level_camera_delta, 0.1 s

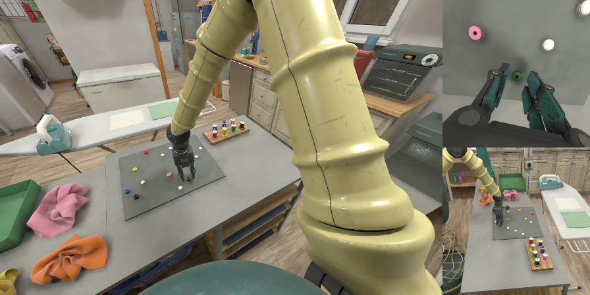R -158 571 483, 0 100 1, 95 0 32, 34. Base. Camera 626, 0 65 76, 100 0 0

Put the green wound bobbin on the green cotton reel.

R500517501 B500500500
